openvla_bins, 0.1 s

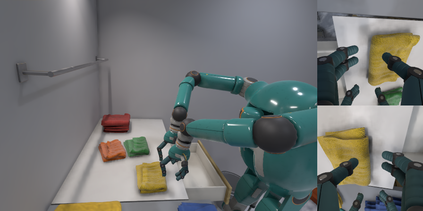R 43 267 870, -25 96 13, 96 22 18, 43, tips 0 -31 146, 12 30 147, -12 29 147. L 55 298 755, -27 91 32, -96 -22 -18, 44, tips 0 31 145, 12 -29 147, -12 -30 146. Base. Camera 1356, 6 -96 -29

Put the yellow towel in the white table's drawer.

128 129 128 128 128 128 86 128 128 128 128 128 128 128 128 128 128 129 128 128 128 128 89 128 128 128 128 128 128 128 128 128 128 128 128
